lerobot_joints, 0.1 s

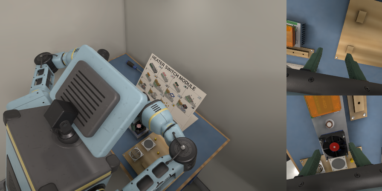R joints 124 8 -98 96 -82 82 -3, 443 34 84, 1 1 -100, 100 -2 0, 68. L joints 113 68 -78 114 93 -99 45, 445 355 126, 1 -1 -100, 2 100 -1, 55. Torso joints 415. Base. Camera 90 -377 973, 43 48 -76, 77 -64 4
{"right_j1.pos": 124.2, "right_j2.pos": 8.4, "right_j3.pos": -97.7, "right_j4.pos": 95.7, "right_j5.pos": -82.5, "right_j6.pos": 82.2, "right_j7.pos": -2.7, "right_grip.pos": 62, "left_j1.pos": 113.3, "left_j2.pos": 68.5, "left_j3.pos": -77.5, "left_j4.pos": 113.9, "left_j5.pos": 93.3, "left_j6.pos": -99.2, "left_j7.pos": 44.7, "left_grip.pos": 50, "t1.pos": 415.1, "forward.pos": 0.0, "left.pos": 0.0, "turn_left.pos": 0.0}

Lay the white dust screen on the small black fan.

{"right_j1.pos": 126.7, "right_j2.pos": 13.4, "right_j3.pos": -95.8, "right_j4.pos": 100.0, "right_j5.pos": -80.5, "right_j6.pos": 84.5, "right_j7.pos": -3.5, "right_grip.pos": 62, "left_j1.pos": 113.3, "left_j2.pos": 68.4, "left_j3.pos": -77.5, "left_j4.pos": 113.9, "left_j5.pos": 93.3, "left_j6.pos": -99.2, "left_j7.pos": 44.8, "left_grip.pos": 50, "t1.pos": 415.2, "forward.pos": 0.0, "left.pos": -0.1, "turn_left.pos": 0.0}
